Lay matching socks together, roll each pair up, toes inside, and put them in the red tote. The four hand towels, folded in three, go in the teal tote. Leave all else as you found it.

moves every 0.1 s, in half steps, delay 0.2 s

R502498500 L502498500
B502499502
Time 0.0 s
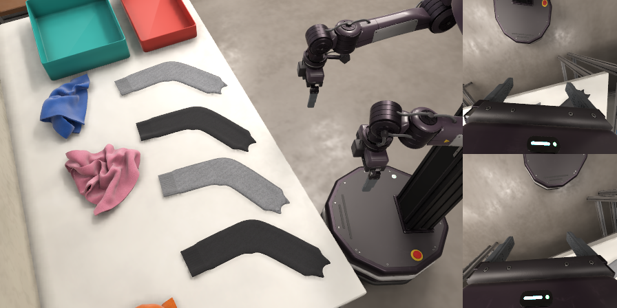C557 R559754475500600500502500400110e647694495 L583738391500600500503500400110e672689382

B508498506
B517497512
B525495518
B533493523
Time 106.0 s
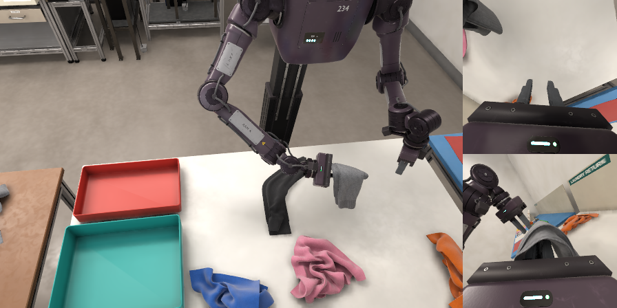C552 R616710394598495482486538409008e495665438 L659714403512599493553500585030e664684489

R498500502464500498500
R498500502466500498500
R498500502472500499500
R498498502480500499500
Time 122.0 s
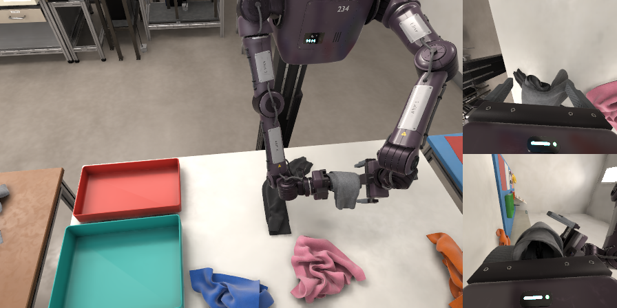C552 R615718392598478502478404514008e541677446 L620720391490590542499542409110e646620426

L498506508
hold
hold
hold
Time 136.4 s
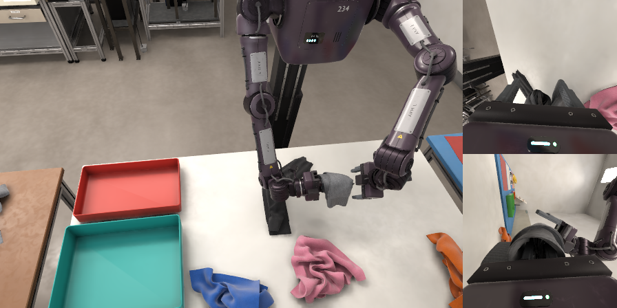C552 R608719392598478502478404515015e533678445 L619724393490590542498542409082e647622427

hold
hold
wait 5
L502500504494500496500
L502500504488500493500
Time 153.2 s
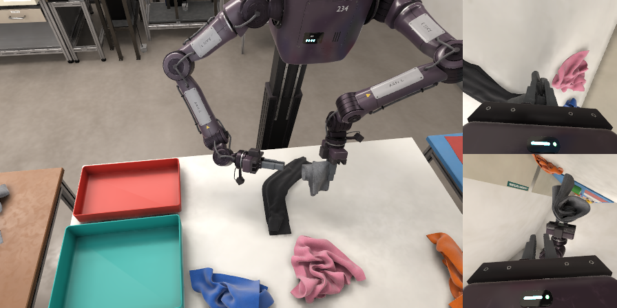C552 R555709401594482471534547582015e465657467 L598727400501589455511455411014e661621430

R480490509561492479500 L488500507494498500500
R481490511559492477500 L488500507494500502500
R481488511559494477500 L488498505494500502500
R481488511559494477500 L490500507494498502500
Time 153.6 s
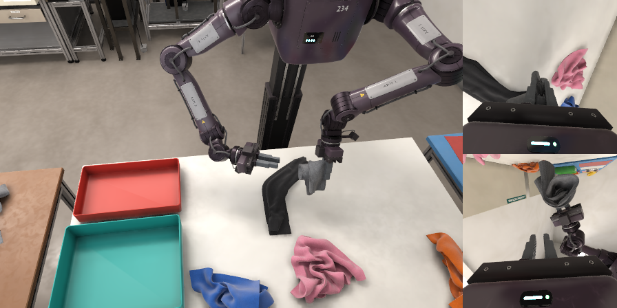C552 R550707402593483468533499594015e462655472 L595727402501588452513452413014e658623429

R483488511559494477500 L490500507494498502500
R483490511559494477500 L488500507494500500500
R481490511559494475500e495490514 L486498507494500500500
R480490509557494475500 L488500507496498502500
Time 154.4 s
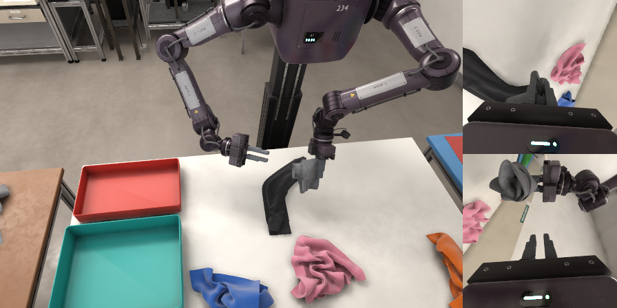C552 R541703406590483460509417555015e458650482 L589728403500584446515446417014e653627428

R481488511557494471500 L488500507494498502500
R481488511557492471500 L488500505494498502500
R481490511557492471500 L488500507494498500500
R482490509555494471500 L488498507494500500500
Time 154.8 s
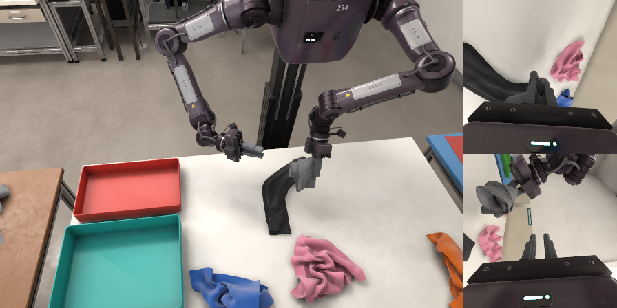C552 R536701408588483456487402513015e457648487 L587728404499582443516443419014e651629428

R482488509554494469500 L488498507494500502500e484502497
R483488511556494469500e504500536 L488500507494498502500
R481490511554494469500e511508552 L488500507
R481488511552494467500e525524565 L488498507496500502500
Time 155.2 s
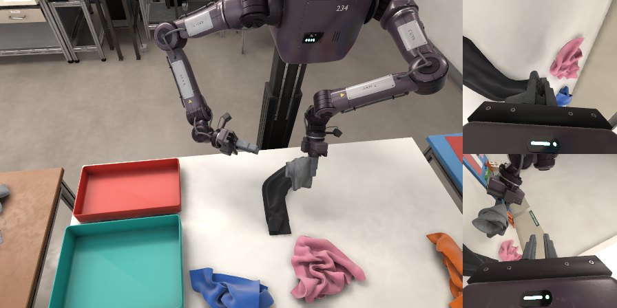C552 R532699409587483454466411471015e457646492 L584728405499580439517440422014e647631428

R482488509552494467500e542540576 L490498507494498502500
R482490509552494469500e558554575 L490500507494498502500
R480490509550494469500e571568560 L488500507494500500500
R485490511545494472500e572568538 L490500505494500500500
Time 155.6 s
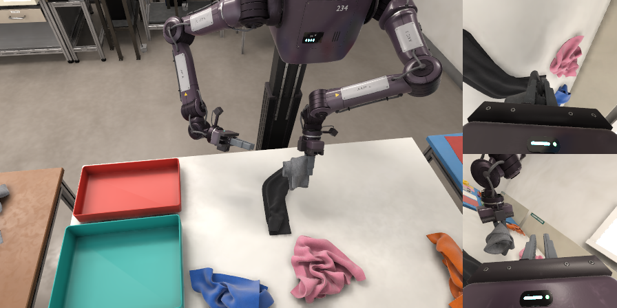C552 R527697411585482450450441437015e462650506 L581728406499578437519438424014e644633428

R490492509535494478500e563558517 L492498504
R496496506521496487500e542540504
R500496504
hold
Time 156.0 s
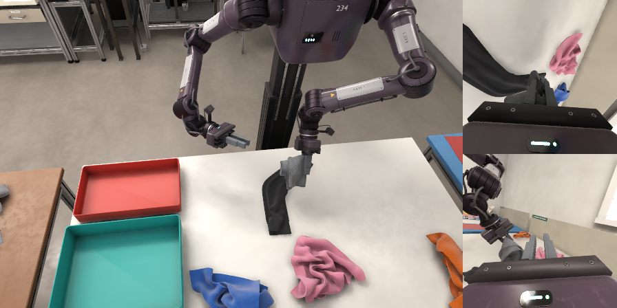C552 R523695412583482447444473422015e477664517 L578729407499576435519436425014e642635428

hold
hold
hold
hold
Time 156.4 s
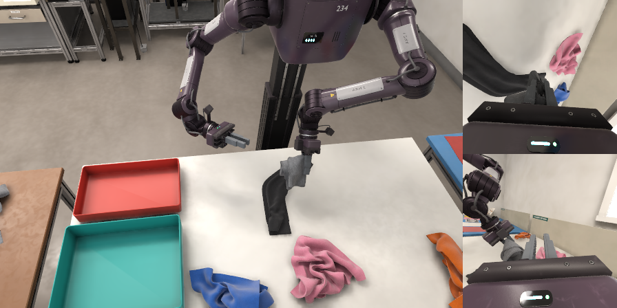C552 R523695412583482447444474421015e479666517 L578729406499576435519436425014e642635428

R504502502 L504500502
hold
hold
hold
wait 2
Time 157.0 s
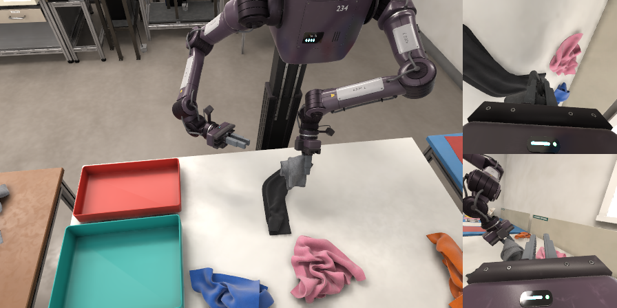C552 R524695412583482447444474421015e479666517 L579729406499576435519436425014e642635428

B500499500
B500495500
B499490500
B499486500
B498481500
B498476500
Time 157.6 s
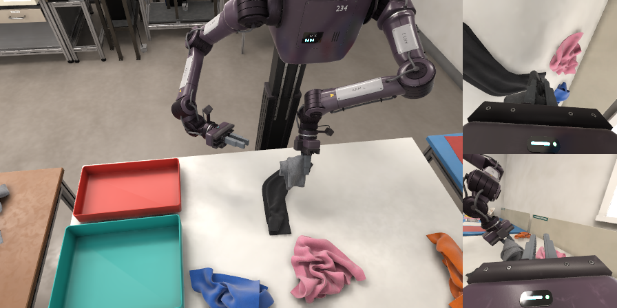C552 R522695412583483447444474421015e477666517 L577729406498576435519436425014e640635428

B498472500
B498468500
R502498502 B497464500
B497460500
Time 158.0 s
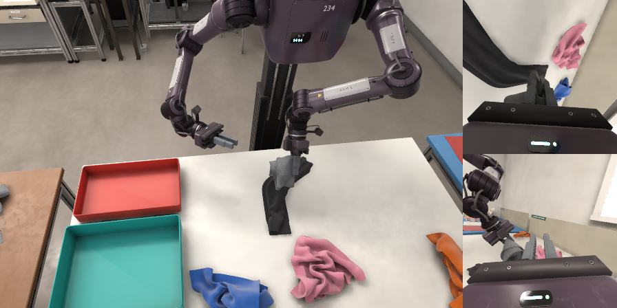C552 R512695412583482447444474421015e467666516 L567729406499576435519436425014e629635428

B496457500
B496454500
B496451500
B496448500
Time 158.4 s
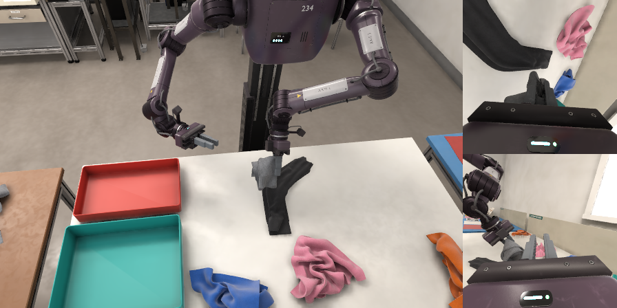C552 R494695411583483447444474421015e449666515 L549729405499576435519436425014e612635427

B496446499
B496445499
B495443500
B495442500
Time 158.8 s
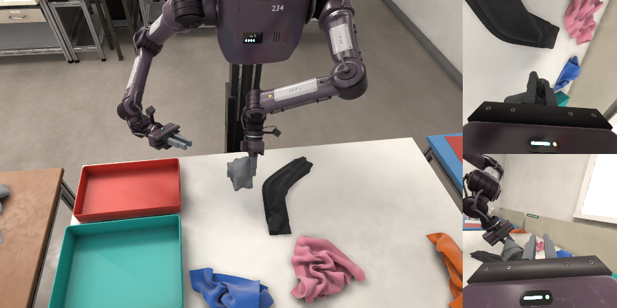C552 R468695409583482447444474421015e420666514 L523729403498576435519436425014e583635425

B495441500
B495441500
B495440500
B496441500
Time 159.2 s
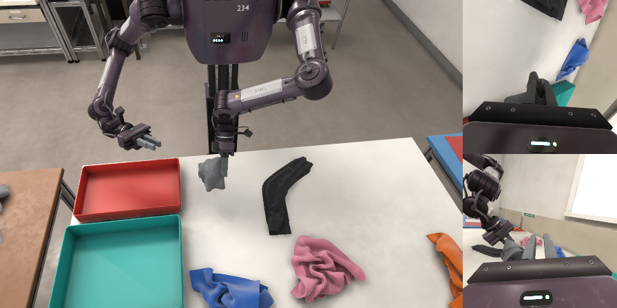C552 R442695408583482447444474421015e394666512 L497729402499576435519436425014e557635424

B496442500
L502498502 B495443500
B495444500
B496447500
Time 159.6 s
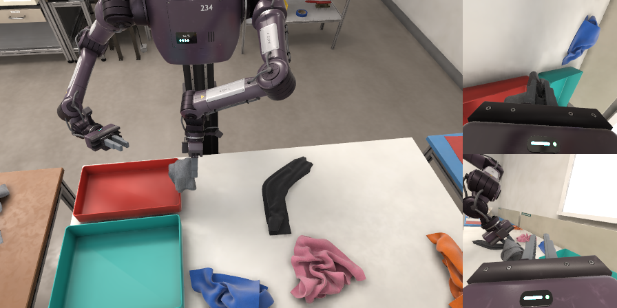C552 R419695407583482447444474421015e375666511 L474729401499576435519436425014e538635423

B496449500
B496451500
B496454500
B497457500
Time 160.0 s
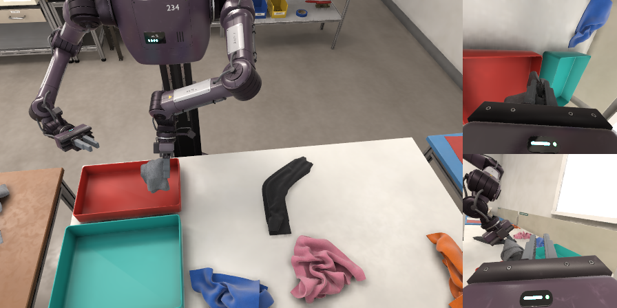C552 R395695406583482447444474421015e351666510 L450729400499576435519436425014e514635421

B497460500
B497464499
B497469499
B498473500
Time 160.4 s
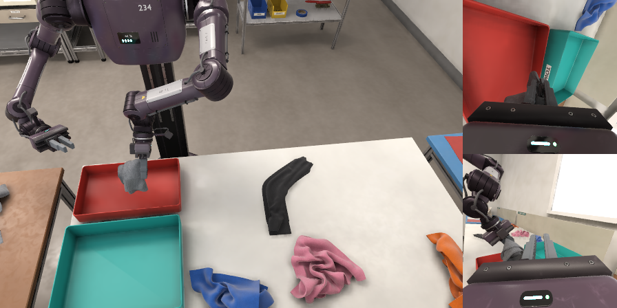C552 R376695404583482447444474421015e331666509 L431729398499576435519436425014e494635420

B498477501
B499481500
B499486500
B499490500
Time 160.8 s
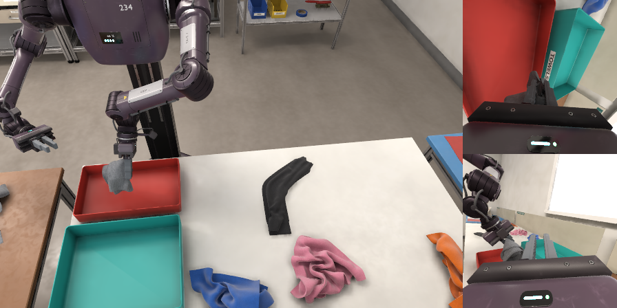C552 R364695404583482447444474421015e319666508 L418729398499576435519436425014e482635420

hold
hold
hold
hold
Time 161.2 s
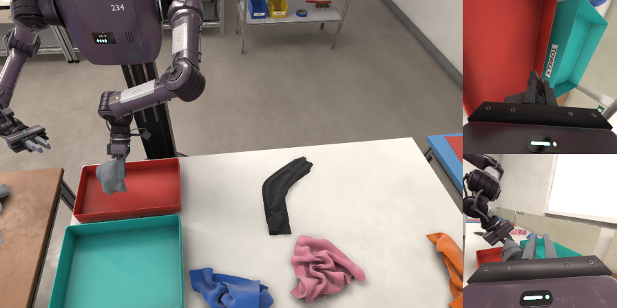C552 R359695404583482447444474421015e314666508 L414729397499576435519436425014e477635419

hold
hold
hold
hold
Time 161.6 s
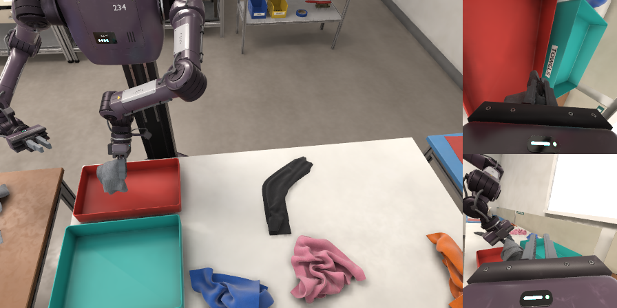C552 R360695404583483447444474421015e315666508 L414729398498576435519436425014e477635419

hold
L501502510506500502500
L497506518514502501500
L491508524520504503500
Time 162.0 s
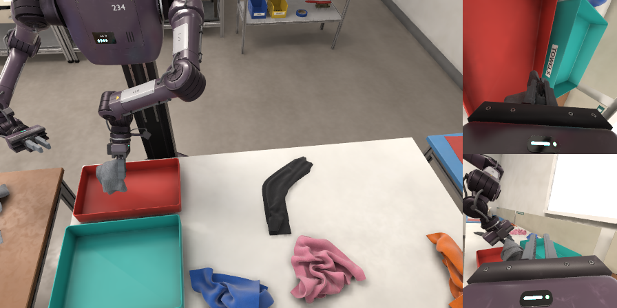C552 R359695404583482447444474421015e314666508 L414729398498576435519436425014e477635419

L488512531526504505500
L488514531530504504500
L489516529530504504500
L491516524530504504500e510498501
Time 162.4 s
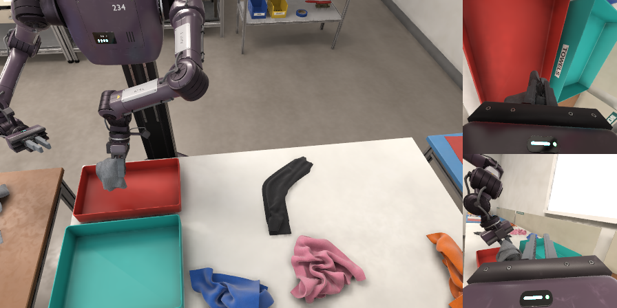C552 R359695404583482447444474421015e314666508 L412731402495585447518449416014e480635419

L491518522532504504500e510502501
L493518520532504504500e510504501
L493518518530504504500
L495516516530504504500
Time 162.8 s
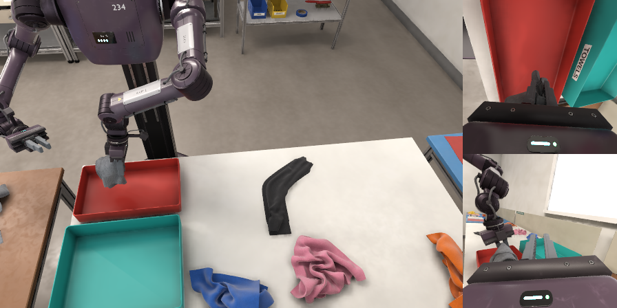C552 R359695404583482447444474421015e314666508 L409735407491595469517470406014e482635420

L499518514530504504500
L500520508524504505500
L502520504516502503500
L504522498510500501500
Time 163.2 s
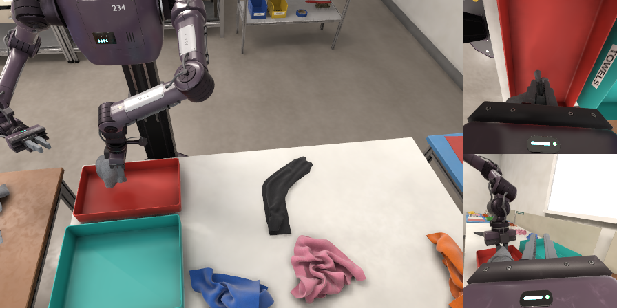C552 R359695404583482447444474421015e314666508 L408739411487599492514493401014e483637421

L504526494
L503528488504500500500
L503526488
L503522486
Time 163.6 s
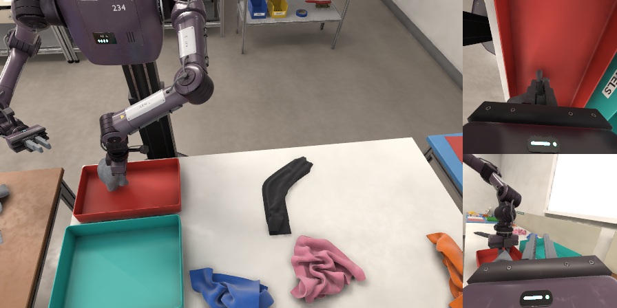C552 R359695404583482447444474421015e314666508 L408745410486599500513502401014e482640421

L503520484
L505518482496500500500
L505516480492500500500
L505514478490500499500
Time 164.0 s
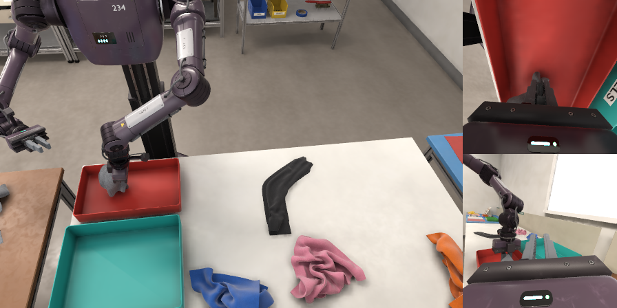C552 R359695404583483447444474421015e314666508 L408750406486599502513504401014e480643422

L503514476490498499500e484500499
L505514474490498501500
L505512474492498500500
L505508478494498498500
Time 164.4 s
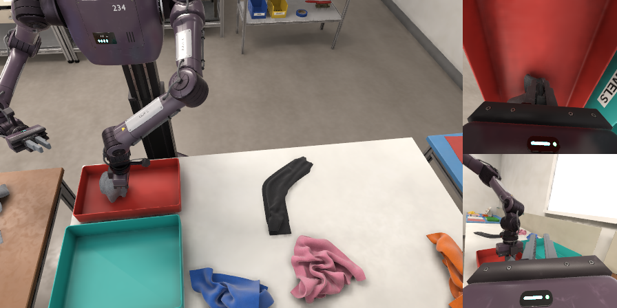C552 R359695404583483447444474421015e315666508 L409754401487599495514497401014e478644422

L503504484494500500500
hold
hold
hold
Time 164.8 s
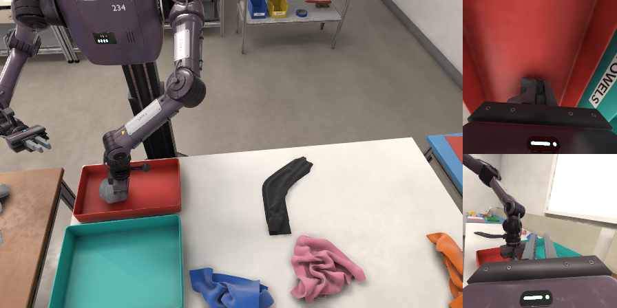C552 R359695404583482447444474421015e314666508 L410756395487599490514492401014e477644422

L502498502
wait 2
L502500496496498498500
L504502492492498498500
L505504486488498499500
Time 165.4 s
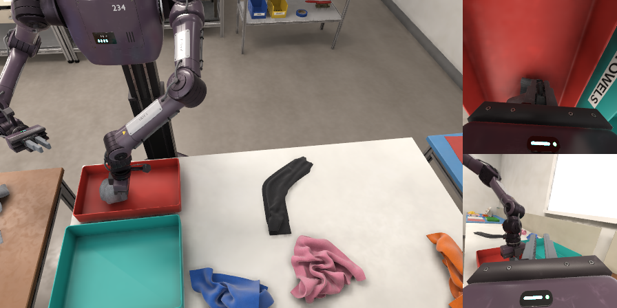C552 R359695404583482447444474421015e314666508 L410757395487599489514491401014e477644422

L507504480482498497500
L505504480480498497500
L505504480480496499500
L507506478480496499500
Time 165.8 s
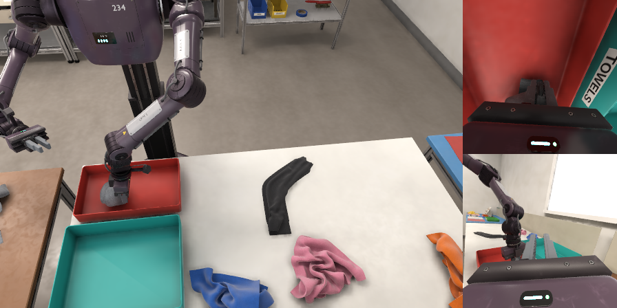C552 R359695404583482447444474421015e314666508 L411758391489597480516482403014e477645423

L507504478482498497500
L503502482486498497500
L503502488488498499500
hold
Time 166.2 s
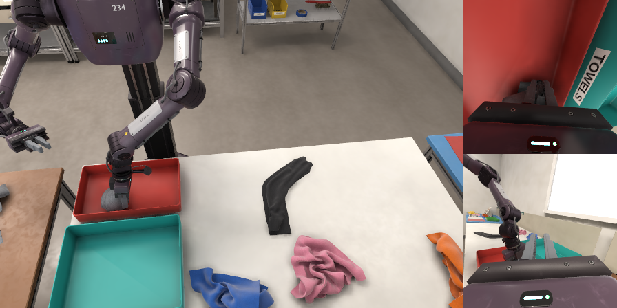C552 R359695404583482447444474421015e314666508 L412759386492594466517468407014e476646423

L502498502496500500504
L502498502
hold
hold
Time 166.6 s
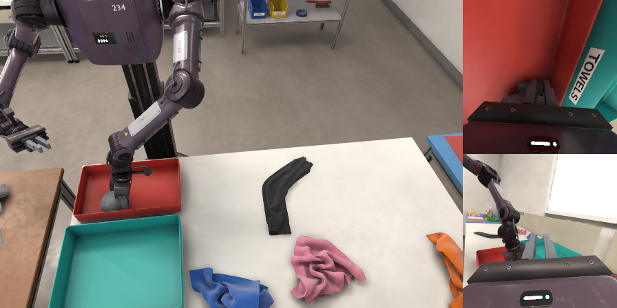C552 R359695404583482447444474421015e314666508 L412759385493592461517463409014e475647423

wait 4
L502498502500500500527
hold
hold
hold
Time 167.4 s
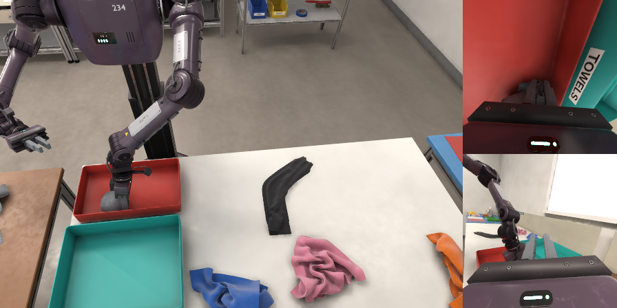C552 R359695404583482447444474421015e314666508 L412759385493592461517463409022e475647423

hold
hold
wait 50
L508498504
L516498505e506492498
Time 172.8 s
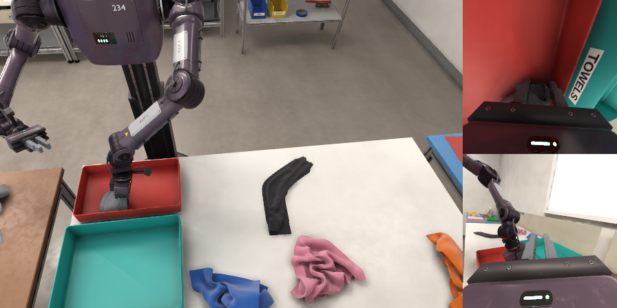C552 R359695404583482447444474421015e314666508 L412759384493592461517463409041e475647423

L524498505
L528496505
L530496506500500502500
L530494504
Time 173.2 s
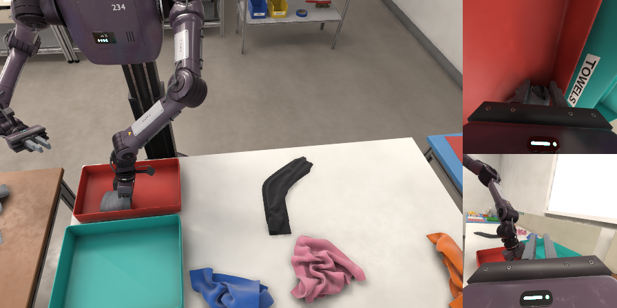C552 R359695404583482447444474421015e314666508 L416759385493592461517463409041e479645423

L528492507504500502500
L526486509508500502500
L525468513512502501500
L523450519516504501500e534460492
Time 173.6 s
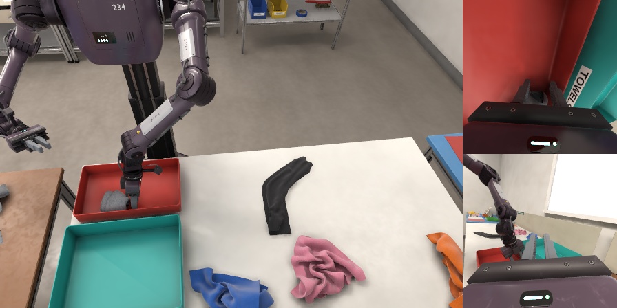C552 R359695404583482447444474421015e314666508 L422758386492593463518465408041e484644423

L523432523518502501500e536450492
L521422527518502503500e538450496
L517430523514502501500e532456498
L511448517510502501500e518468499
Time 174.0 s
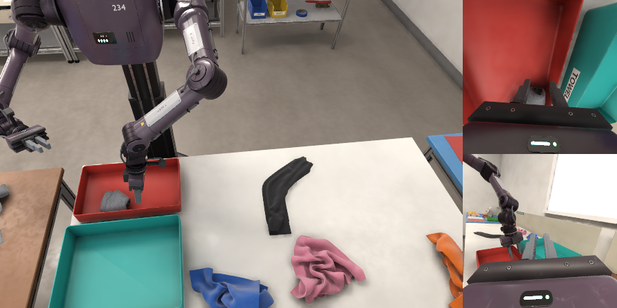C552 R359695404583482447444474421015e314666508 L426746390490596474517476404041e492635422

L505472512
L502490504502500500500
L502498502
hold
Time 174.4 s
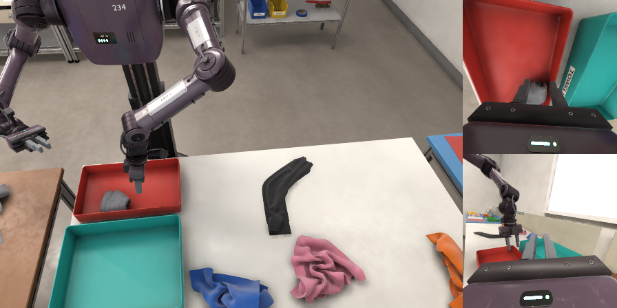C552 R359695404583482447444474421015e314666508 L428737393488597481516483403041e497628422

hold
B500505500
B501513500
B503523500
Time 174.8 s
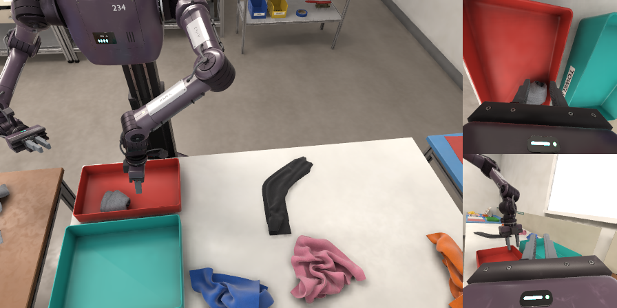C552 R359695404583482447444474421015e314666508 L428736393489597481516483403041e497628422

B504531500
B504539500
B505547500
B506553500
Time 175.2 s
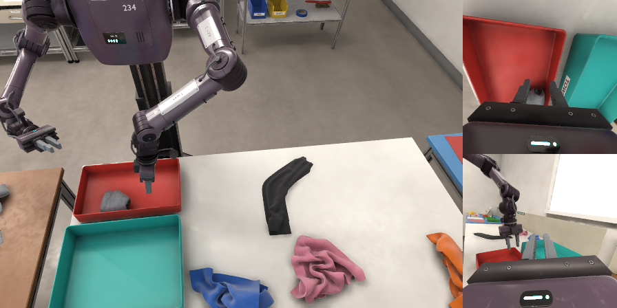C552 R370695404583482447444474421015e324666509 L439737393489598481516483403041e507628422

B506558500
B506562500
B507565500
B508567500
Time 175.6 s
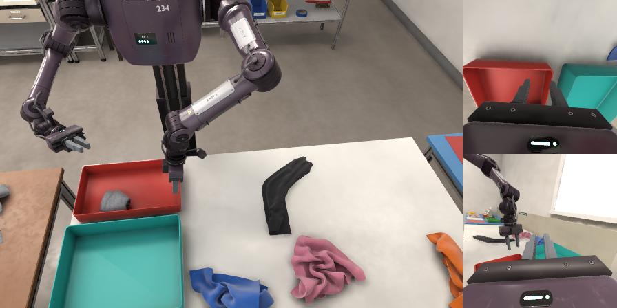C552 R395695405583482447444474421015e347666509 L464737394489597481516483403041e530628423

B508568500
B507567500
B506564500
B506560500
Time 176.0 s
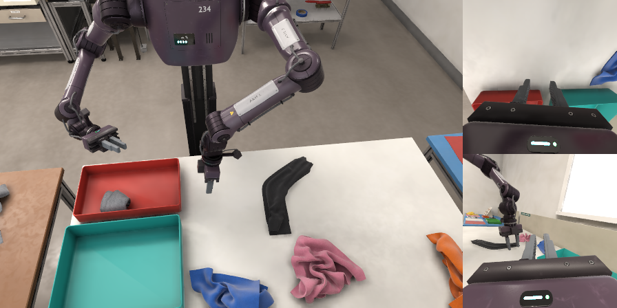C552 R429695405583483447444474421015e384666510 L498737395489597481516483403041e566628424

B506556500
B506551500
B505544500
B504536500
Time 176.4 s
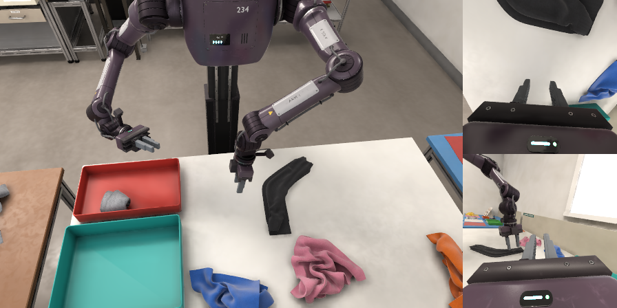C552 R451695406583483447444474421015e403666511 L520736396488597481516483403041e586628424

B503528500
B502519500
B501510500
hold
